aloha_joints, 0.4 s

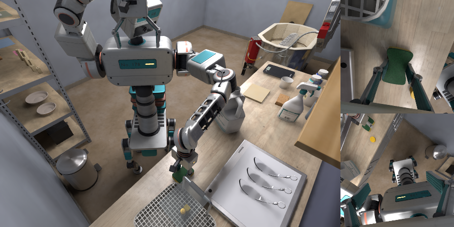R joints 154 -4 -97 57 -88 147 -169, 339 48 506, 0 0 -100, 0 -100 0, 144. L joints 103 26 -112 73 -102 93 147, 653 222 31, 1 0 -100, -74 -67 -1, 47. Torso joints 292. Camera 1057 151 824, -71 2 -70, 4 100 -1
[1.804, 0.456, -1.958, 1.268, -1.785, 1.615, 2.566, 0.33, 2.684, -0.076, -1.692, 0.994, -1.542, 2.564, -2.947, 1.00, 0.292]

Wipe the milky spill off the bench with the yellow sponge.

[1.763, 0.363, -1.963, 1.010, -1.751, 1.650, 2.391, 0.32, 2.684, -0.078, -1.693, 0.991, -1.543, 2.566, -2.950, 1.00, 0.292]
